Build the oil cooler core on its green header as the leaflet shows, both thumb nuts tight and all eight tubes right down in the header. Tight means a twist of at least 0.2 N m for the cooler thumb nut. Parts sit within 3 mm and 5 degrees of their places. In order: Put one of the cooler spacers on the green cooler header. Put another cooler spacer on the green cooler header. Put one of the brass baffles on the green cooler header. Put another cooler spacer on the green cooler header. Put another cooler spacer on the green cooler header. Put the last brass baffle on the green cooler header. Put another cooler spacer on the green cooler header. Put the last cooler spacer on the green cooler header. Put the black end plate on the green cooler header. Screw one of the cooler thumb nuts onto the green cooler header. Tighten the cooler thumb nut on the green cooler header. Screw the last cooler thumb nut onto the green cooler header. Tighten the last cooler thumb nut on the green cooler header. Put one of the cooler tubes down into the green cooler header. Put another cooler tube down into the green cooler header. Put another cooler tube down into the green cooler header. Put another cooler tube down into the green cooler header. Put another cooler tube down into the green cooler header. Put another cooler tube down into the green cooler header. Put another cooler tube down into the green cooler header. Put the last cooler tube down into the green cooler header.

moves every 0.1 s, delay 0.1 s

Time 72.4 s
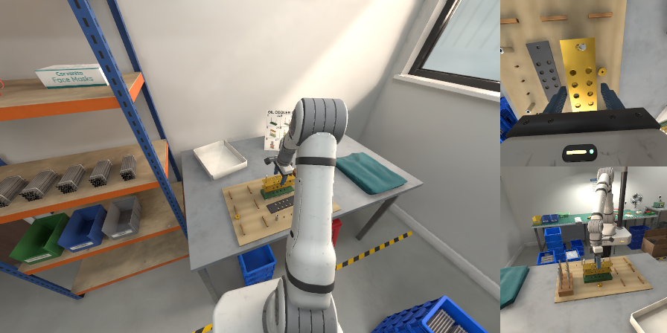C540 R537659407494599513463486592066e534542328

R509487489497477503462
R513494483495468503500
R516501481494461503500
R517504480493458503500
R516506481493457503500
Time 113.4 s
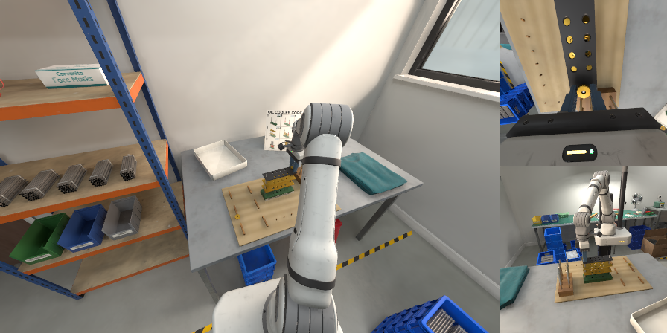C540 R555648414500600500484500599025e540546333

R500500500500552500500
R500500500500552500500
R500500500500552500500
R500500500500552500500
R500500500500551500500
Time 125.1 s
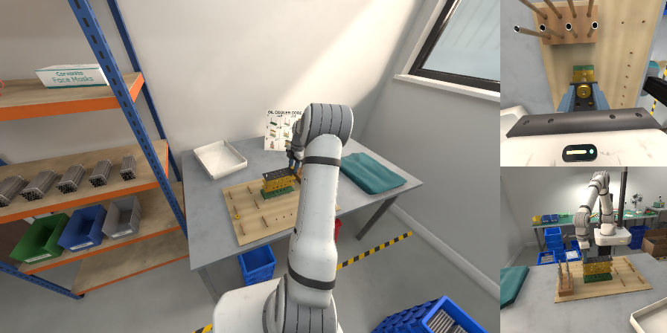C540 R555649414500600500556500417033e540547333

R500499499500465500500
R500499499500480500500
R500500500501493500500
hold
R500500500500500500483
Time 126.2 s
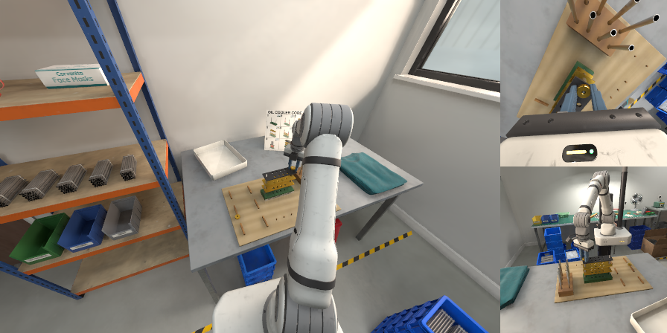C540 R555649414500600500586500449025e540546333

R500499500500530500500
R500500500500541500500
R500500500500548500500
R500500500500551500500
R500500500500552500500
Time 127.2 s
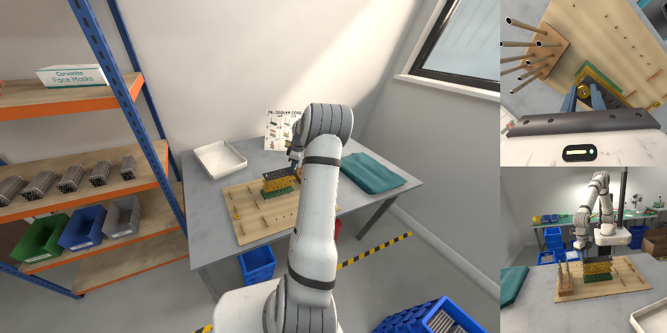C540 R555649414500600500441500419025e540546333

R500500500500552500500
R500500500500552500500
R500500500500552500500
R500500500500552500500
R500500500500552500500
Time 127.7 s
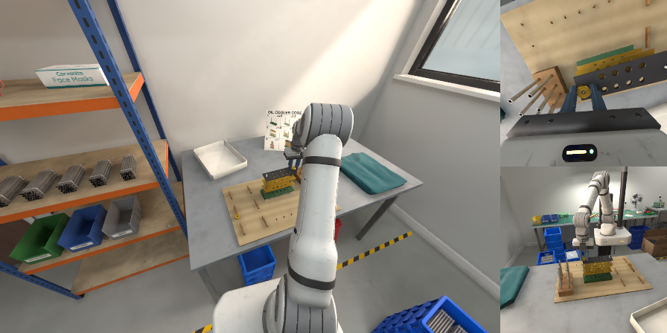C540 R555649414500600500400500504025e540546333

R500500500500552499500
R500500500500552499500
R500499500500552500500
R500500500500552500500
R500500500500552500500
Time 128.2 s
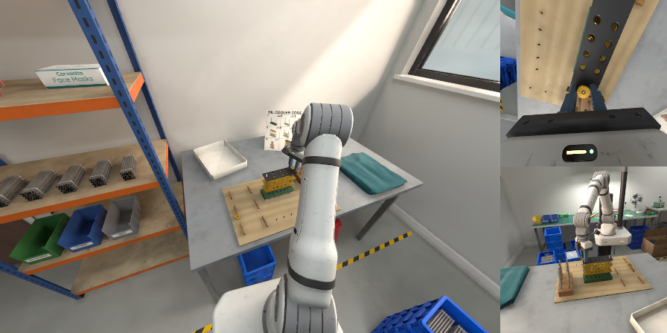C540 R555649414500600500448500585025e540546333

R500500500500552500500
R500500500500552500500
R500499500500552500500
R500499500500552500500
R500500500500552500500
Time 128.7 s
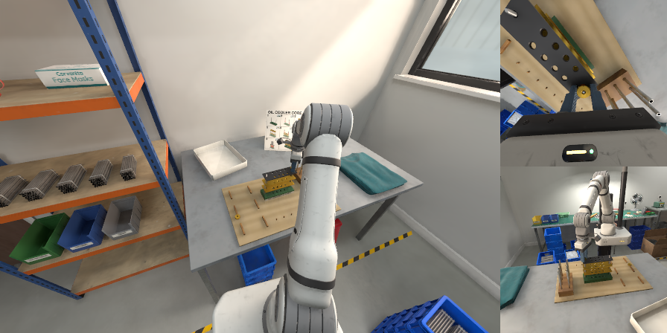C540 R555649414500600500542500591025e540546333

R500500500500552500500
R500500500500551500500
R500500500500545500500
R500499500500535500510
R500499500500520500508
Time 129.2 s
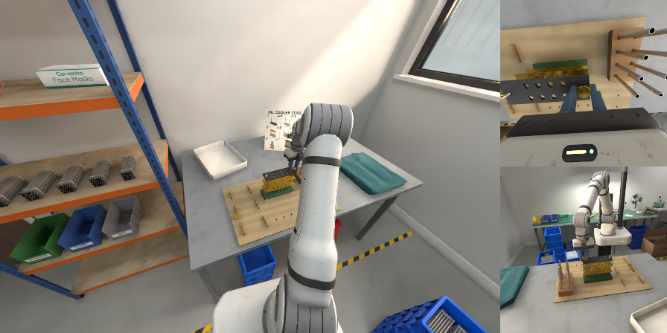C540 R555649414500600500597500523025e540547333

hold
R500500500500501500500
R500500500500498500500
R500500500500486500500
R500500499500472500500
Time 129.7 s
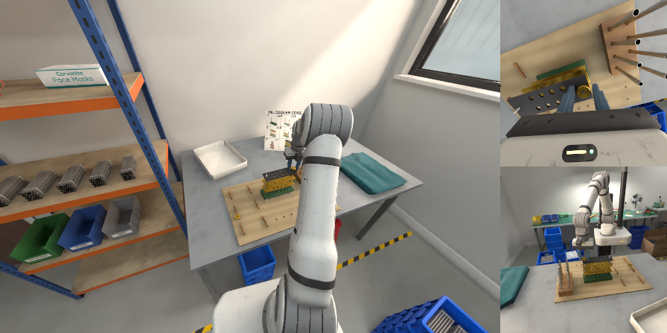C540 R555649414500600500599500515033e540547333

R500500499500460500500
R500500500500452500500
R500500500500449500500
R500500500500448500500
R500499500500448500500
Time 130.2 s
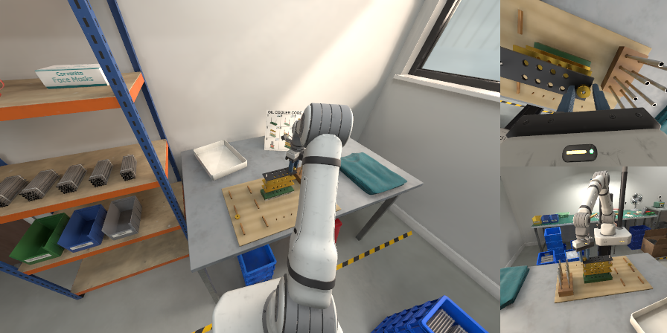C540 R555649414500600500547500588033e540546333

R500499500500448500500
R500500500500449500500
R500500500500449500500
R500500500500448500500
R500500500500448500500
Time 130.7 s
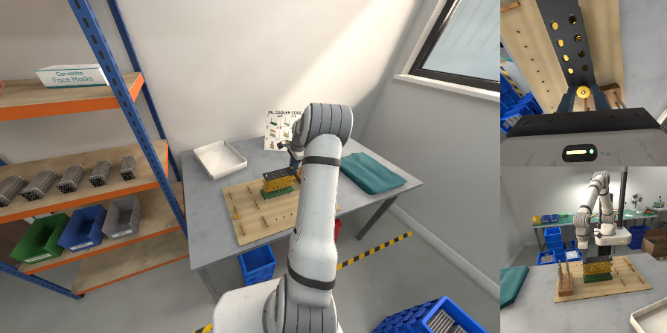C540 R555649414500600500462500593033e540546333

R500500500500449500500
R500499500500449500500
R500499499500448500500
R500500499500448500500
R500500500500449500500
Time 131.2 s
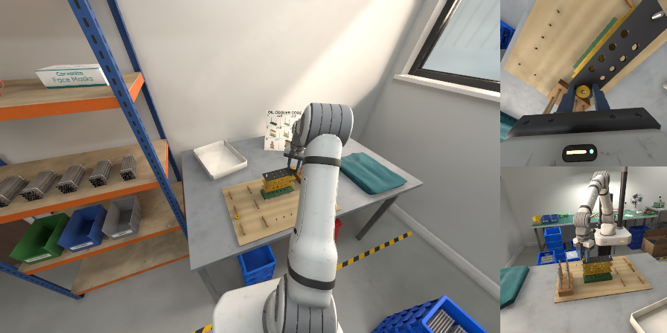C540 R555649414500600500402500520033e540546333

R500500500500449500500
R500500500500448500500
R500500500500448499500
R500499500500448499500
R500499500500448500500
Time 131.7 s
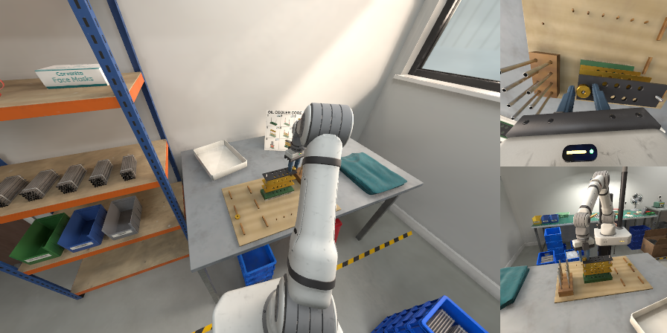C540 R555649414500600500428500430033e540546333

R501500500500449500500
R500500500500449500500
R500500500500448500500
R500500500500448500500
R500500499500449500500
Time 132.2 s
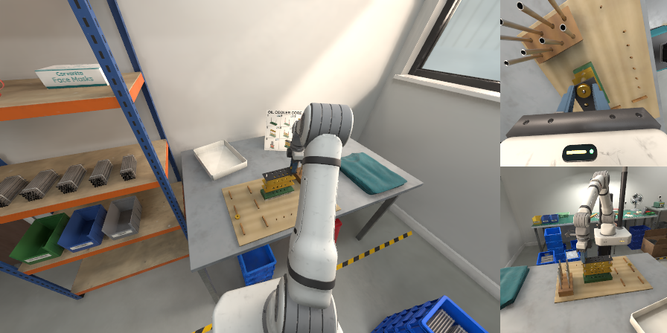C540 R555649414500600500527500404033e540546333

R500500499500450500500
R500499500500456500500
R500499500500465500500
R500500500500480500500
hold
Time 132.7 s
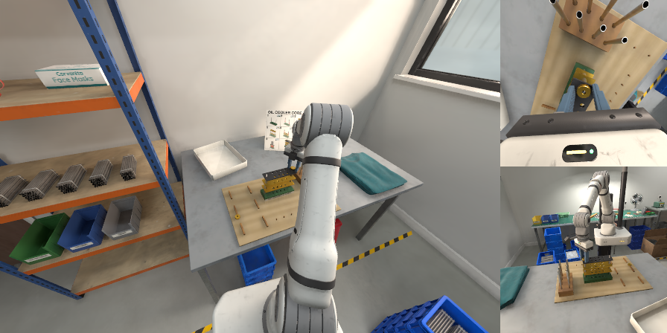C540 R555649414500600500582500443033e540546333

R500500500500499500500
R500500500500500500467
hold
hold
hold
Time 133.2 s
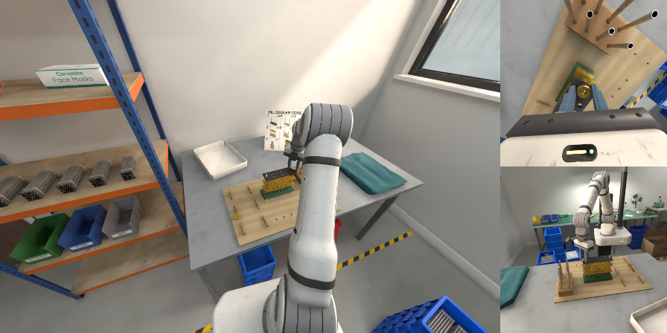C540 R555649414500600500584500445025e540546333

hold
hold
R500500500500515500500
R500500500500530500500
R500500500500541500500
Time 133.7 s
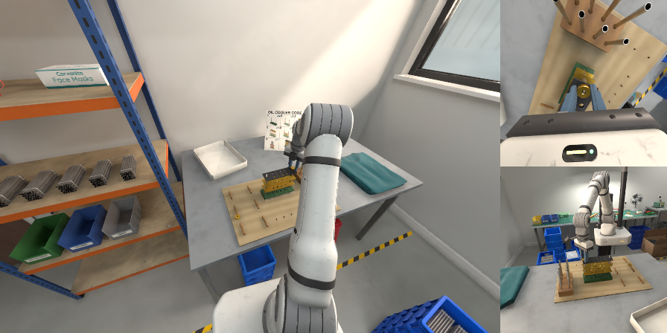C540 R555649414500600500564500423025e540546333

R500500500500549500500
R500500500500552500500
R500500500500552500500
R500500500500552500500
R500500500500553500500
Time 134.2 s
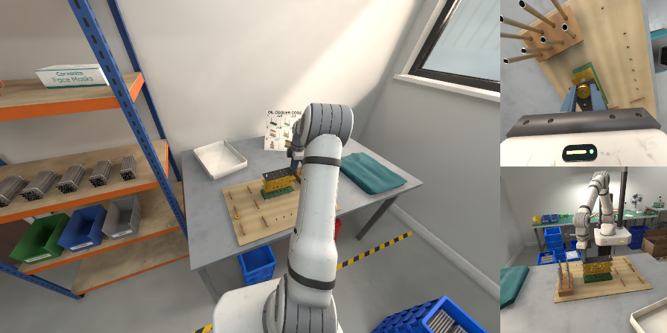C540 R555649414500600500482500402025e540546333

R500500500500553500500
R500500500500552500500
R500500500500552500500
R500500500500553500500
R500500500500553500500
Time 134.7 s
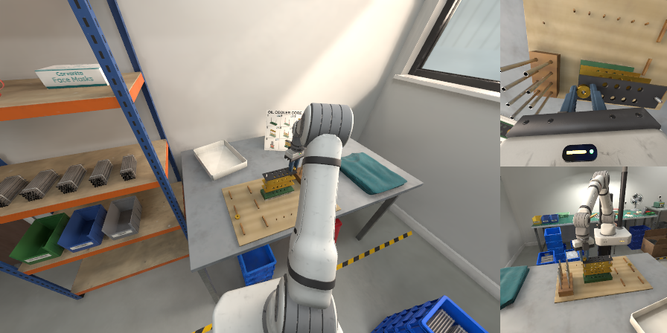C540 R555649414500600500408500462025e540546333

R500500500500553500500
R500500500500553500500
R500500500500553500500
R500500500500553500500
R500499500500550500500
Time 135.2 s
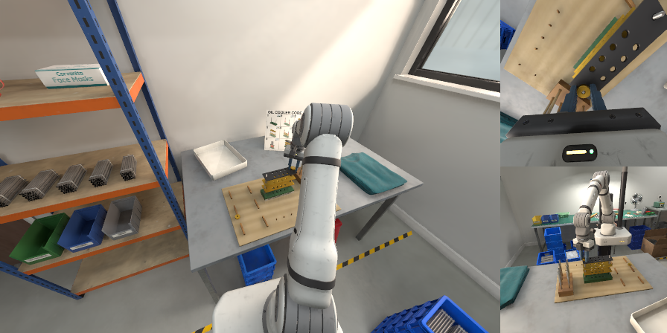C540 R555649414500600500418500557025e540546333

R500499500500538500500
R500499500500526500500
R500500500500494500500
hold
R500500500500494500500
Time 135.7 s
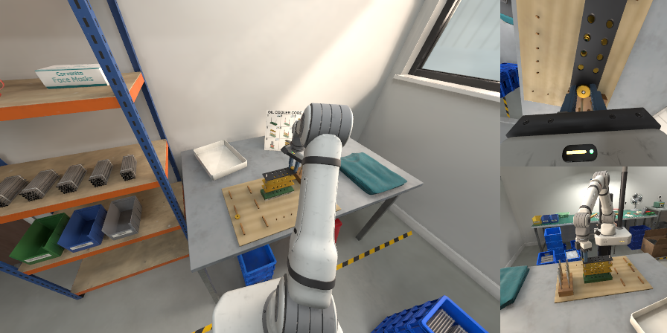C540 R555649414500600500434500575025e540547333

hold
hold
R500500500500513500500
R500500500500528500500
R500500500500541500500
R500500500500547500500
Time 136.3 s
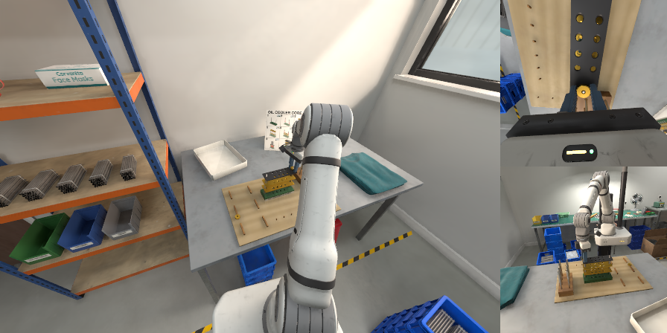C540 R555649414500600500465500594026e540547333

R500500500500543500500
R500500500501534500500
R500500500501520500500
R500500500500508500500
hold
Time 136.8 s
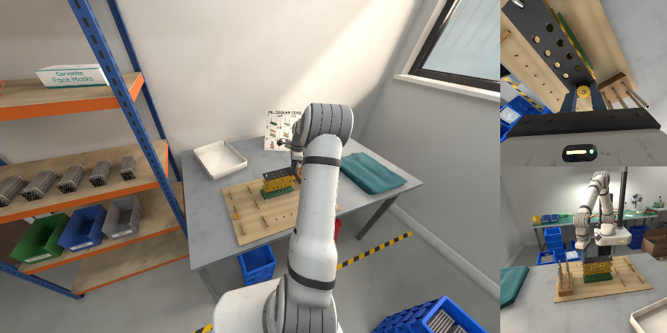C540 R555649414500600500515500599025e540546333

hold
R500499500500500500515
hold
hold
hold
R500499500
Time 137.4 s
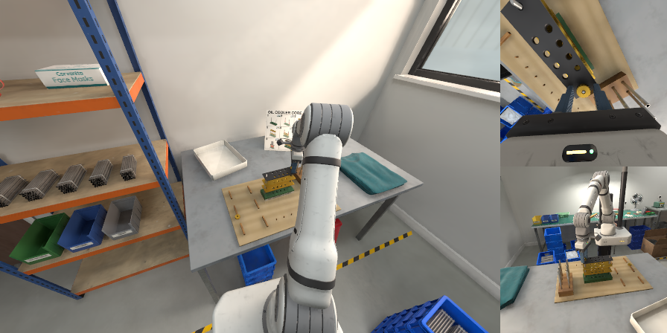C540 R555649414500600500515500599040e540546333

R500493500
R499486499
R495479496500497500500
R490476493500494500500
R480481486500491500500
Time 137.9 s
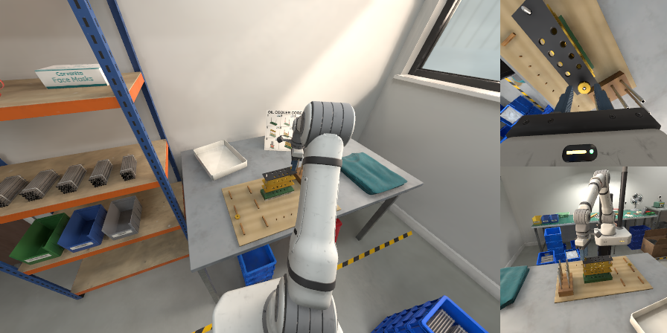C540 R554642413500600500512500599040e539543329

R470488479500489500500
R462496474500486500500
R458503471500482500500
R457508471499480500500
R457511471499479500500
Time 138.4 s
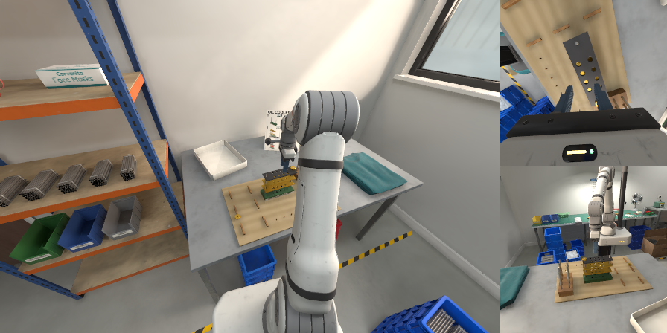C540 R535639401500600501485499599040e530535318

R457512471500478501500
R458512471500477501500
R458512471500477500500
R458513471499476500500
R458515471499476501500
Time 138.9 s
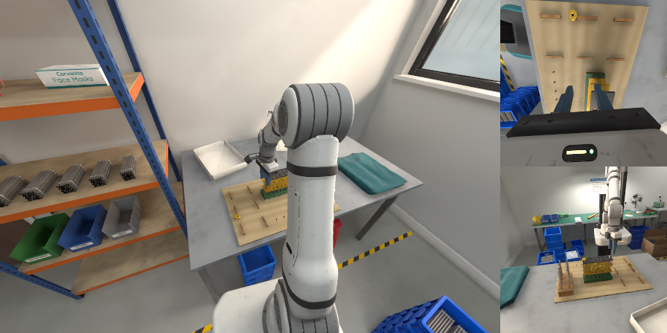C540 R512646385501600501445500584040e521531310

R459517472500477501500
R461521474500479500500
R463527475499479500500
R468535479499480501500
R474541483500483501500
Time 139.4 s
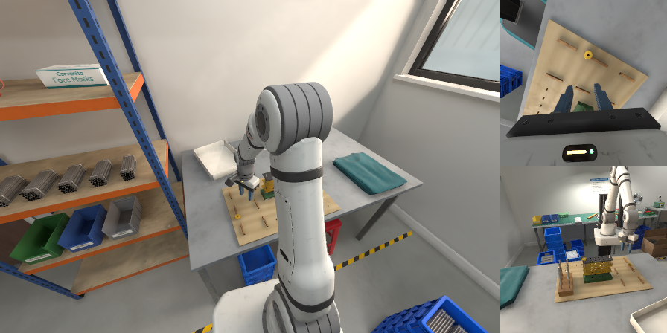C540 R491658370501600500416501554040e511532311

R483542488500486501500
R489540492500488501500
R495531496500492500500
R498519499500496500500
R500508500
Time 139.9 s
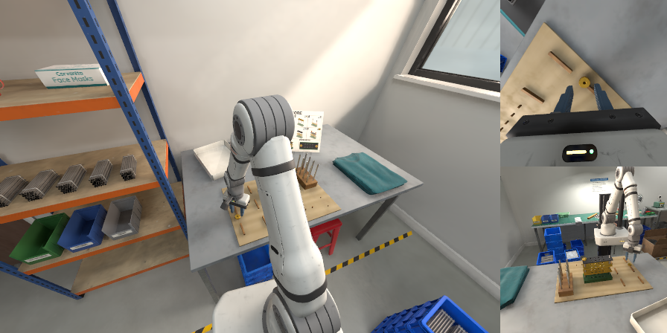C540 R483679365500600500406501533040e504540321

R501502500
hold
hold
R499507500
R499514500
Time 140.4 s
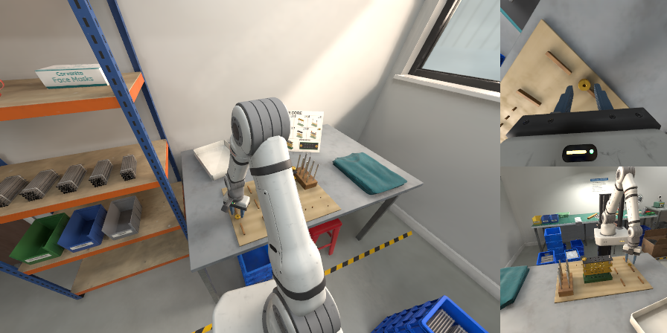C540 R483681365500600500406500533040e503541322

R500516500
R500512500
R500507499
R500502500
hold
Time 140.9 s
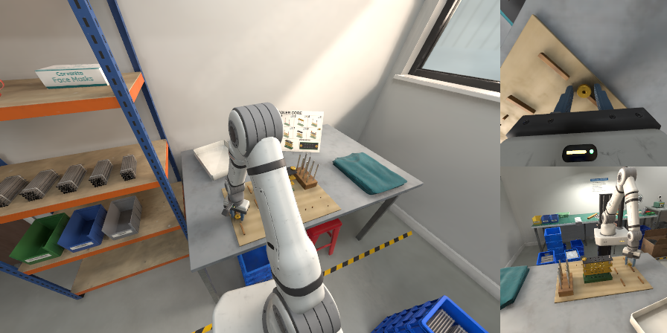C540 R483686365500600500406500533040e501544326

R500499500500500500476
hold
R500500500
hold
hold
hold
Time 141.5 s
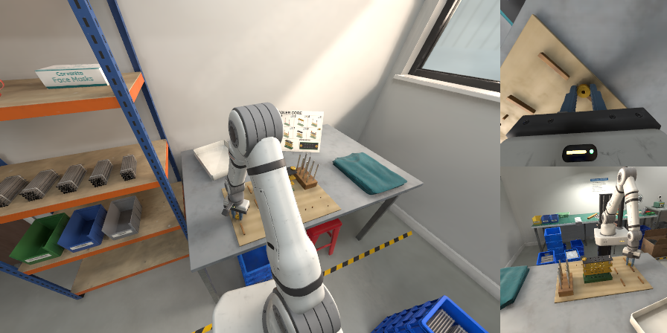C540 R483686365500600500406500533025e501544326

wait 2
R500494500
R500485500
R500473500500499500500
R501466500500496500500
R505465504500485500500
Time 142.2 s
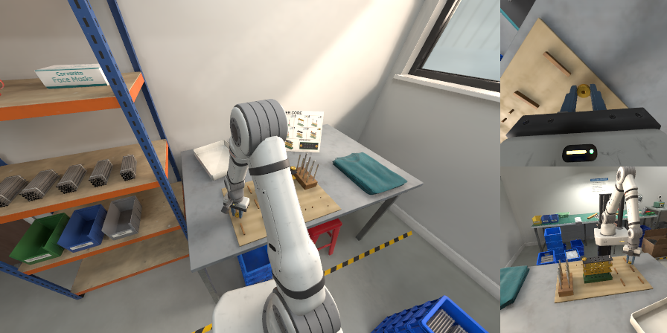C540 R483677365500600500405500532025e505538319

R510469509500472500500
R515476515500463500500
R518481518500458500500
R518484518500456500500
R518486517500456499500
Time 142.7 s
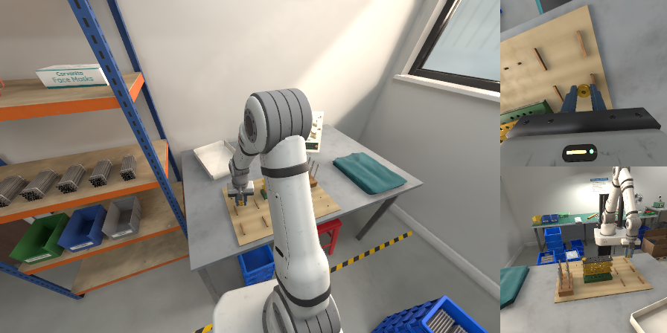C540 R490663372499600500404499472025e512534314

R517486516500456499500
R516487516500456500500
R515487515500456500500
R515487515500455500500
R515487515500455500500
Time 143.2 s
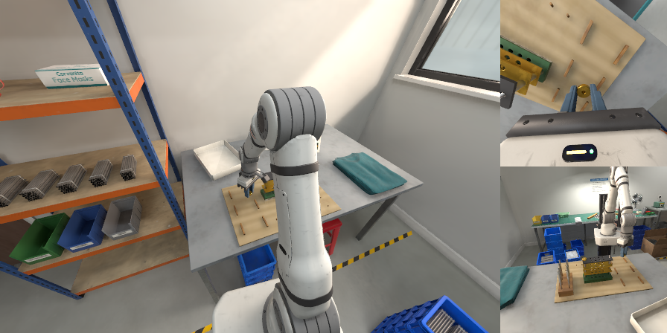C540 R499656381500600500457500410025e517534315

R515487515501456500500
R516487515501456500500
R516487515500456499500
R516487516500456499500
R517486517500455500500
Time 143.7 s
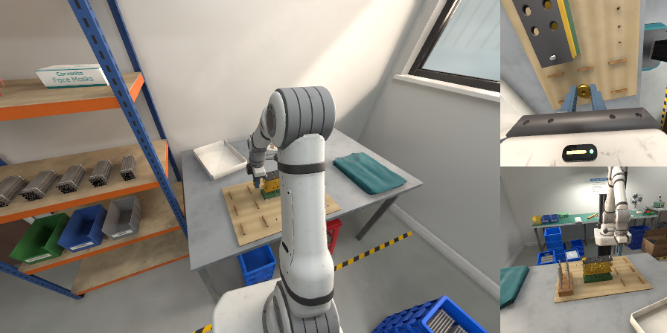C540 R508648390500600500546500411025e520534316

R519484517500456500500
R519484518500458500500
R517487517500465500500
R515491515500473500500
R510499510500481500500
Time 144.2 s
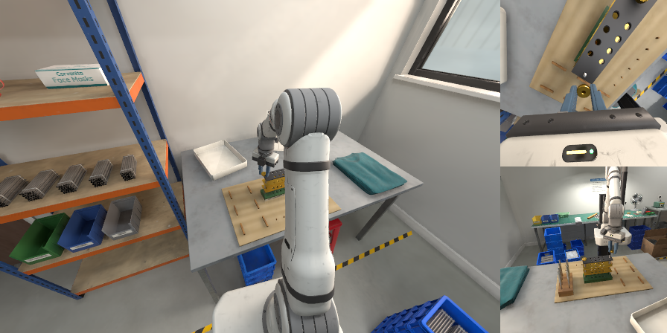C540 R517641399500600500591500458025e524535319

R506506506500488500500
R502506502501494500500
hold
R500499499
hold
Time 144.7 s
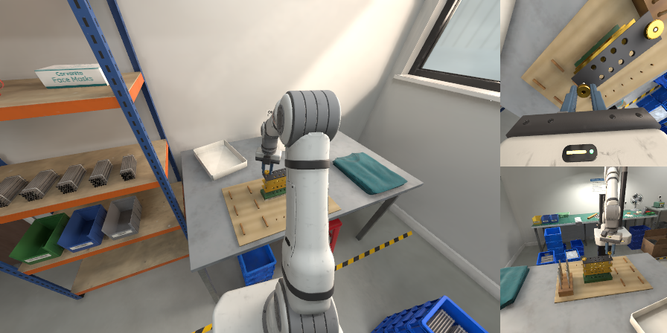C540 R519643401500600501596500473025e525536321

hold
R500502500
R500504500
R500505500
R500505500
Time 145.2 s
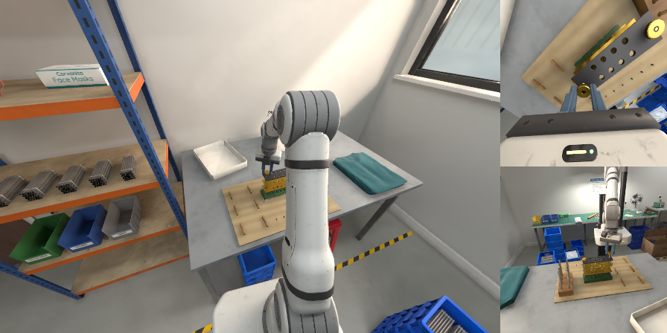C540 R520644401500600500596500472025e525537321

R500505500
R500505500
R500505500
R500505499
R500505499
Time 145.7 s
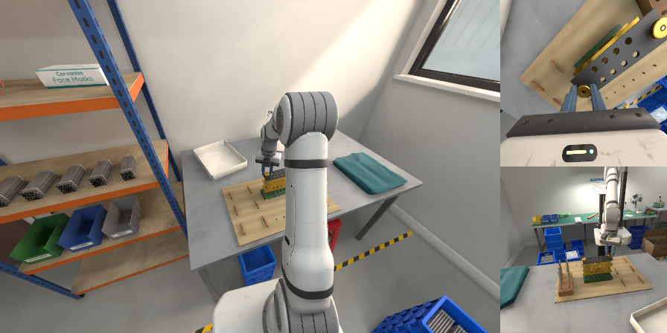C540 R519647401500600501596500472025e525538322

R500504499
R500505499
R500500500
hold
hold
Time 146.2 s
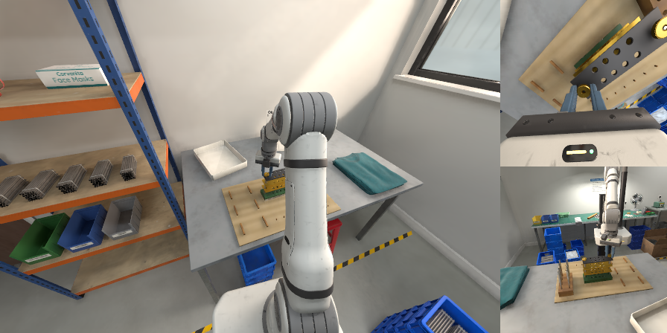C540 R519647401500600501596500472025e525538323

hold
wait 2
R500500499500514500500
R500500499500530500500
R500500499499541500500
R500500499499548500500
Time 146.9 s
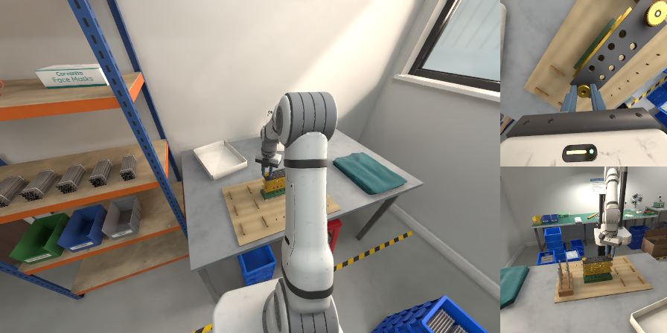C540 R519647401500600501584500446025e525538323

R500500499500552500500
R500500499500552500500
R500500499500552500500
R500500500500552500500
R500500500500552500500
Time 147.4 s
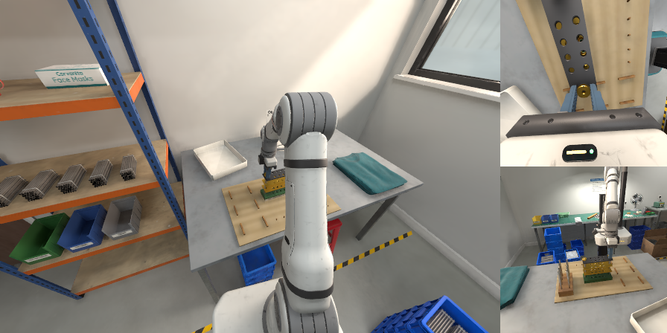C540 R520647401500600500502500400025e525538323

R500500500500552500500
R500500500500552500500
R500500500500553500500
R500500500500553500500
R500500500500552500500
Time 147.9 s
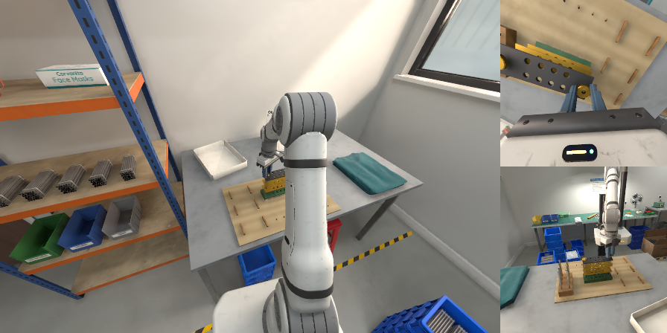C540 R519647401500600500418500443025e525538323

R500500500500552500500
R500500500500552500500
R500500500500552500500
R500500500501552500500
R501500500501552500500
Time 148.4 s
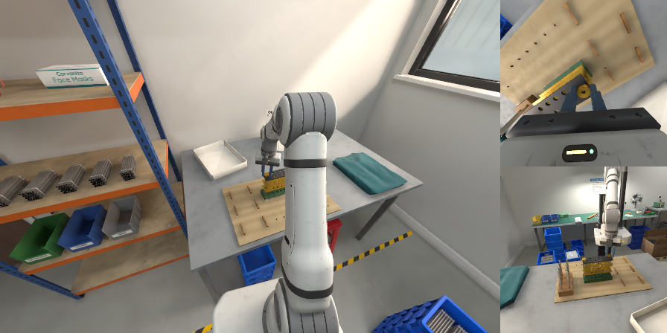C540 R519647401500600500407500537025e525538323

R501500500500552500500
R501500500500552500500
R501500500500552500500
R501500500500553500500
R501500500500553500500
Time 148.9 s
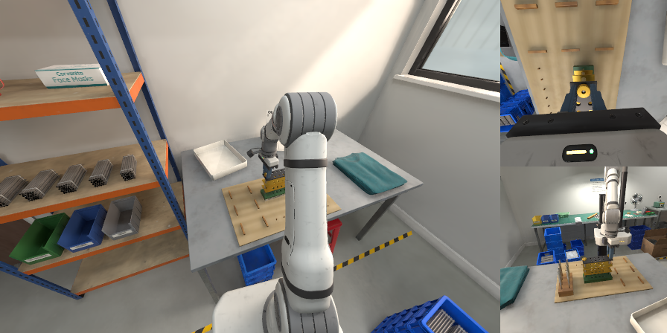C540 R519648401500600500479500598025e525538323

R501500500500552500500
R501500500500552500500
R501500500500552500500
R501500499500551500500
R501500499500545500500
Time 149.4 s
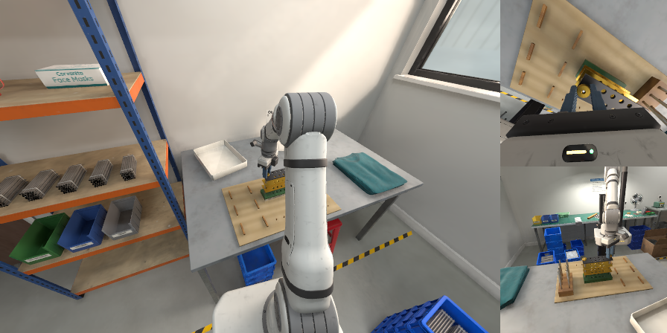C540 R519648401500600500570500571025e525538323

R501500499500535500510
R501500499500520500509
hold
hold
R499500500500498499500
